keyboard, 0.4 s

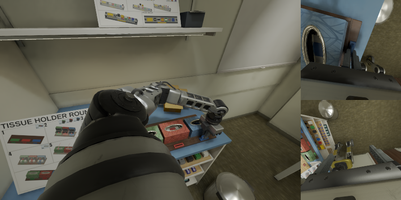R 352 46 -203, 0 100 0, 31 0 -95, 110. L 314 521 377, 0 100 0, 28 0 -96, 5. Base. Head 72 35. Camera 564, 0 58 81, 100 0 0

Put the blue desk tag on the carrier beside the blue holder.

L> z15
